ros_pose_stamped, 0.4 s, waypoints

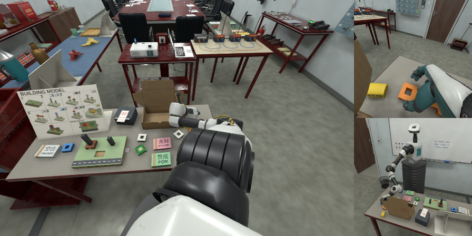R 221 -695 49, 25 -40 -88, -84 -54 1, 63, tips 15 8 124, 23 86 125, 6 86 125, -10 40 66, -21 39 60. Base. Head -65 48. Camera 26 -74 729, 29 -60 -75, -90 -43 0
pose: {position: {x: 0.2211, y: -0.6951, z: 0.0489}, orientation: {x: 0.852, y: -0.463, z: 0.212, w: 0.121}}
gripper: {position: 0.0632}
thumb: {thumb_x: 0.0149, thumb_y: 0.0077, thumb_z: 0.1244}
index: {index_x: 0.0235, index_y: 0.0857, index_z: 0.1254}
middle: {middle_x: 0.0060, middle_y: 0.0860, middle_z: 0.1254}
ring: {ring_x: -0.0101, ring_y: 0.0401, ring_z: 0.0661}
little: {little_x: -0.0215, little_y: 0.0394, little_z: 0.0597}
base: {forward: 0.0000, left: 0.0000, turn_left: 0.000}
head: {pan: -1.126, tilt: 0.837}

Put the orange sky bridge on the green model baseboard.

pose: {position: {x: 0.2241, y: -0.6999, z: 0.0158}, orientation: {x: 0.854, y: -0.461, z: 0.212, w: 0.116}}
thumb: {thumb_x: 0.0149, thumb_y: 0.0075, thumb_z: 0.1244}
index: {index_x: 0.0235, index_y: 0.0859, index_z: 0.1254}
middle: {middle_x: 0.0061, middle_y: 0.0863, middle_z: 0.1253}
ring: {ring_x: -0.0102, ring_y: 0.0406, ring_z: 0.0656}
little: {little_x: -0.0210, little_y: 0.0394, little_z: 0.0594}
base: {forward: -0.0002, left: -0.0002, turn_left: -0.001}
